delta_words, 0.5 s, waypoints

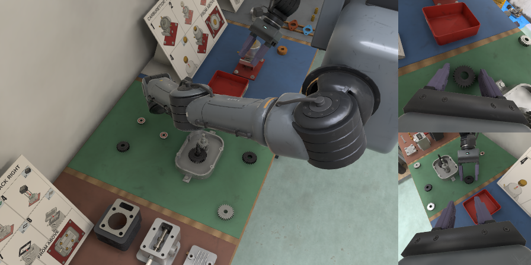R 177 885 1020, -53 71 -46, -66 0 75, 45. L 19 1047 919, 63 68 38, 51 0 -86, 68. Base. Camera 1068, 1 78 62, 100 -1 0

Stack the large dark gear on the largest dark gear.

R right 0 L right 0 tipaway 0 close 25 B500500500
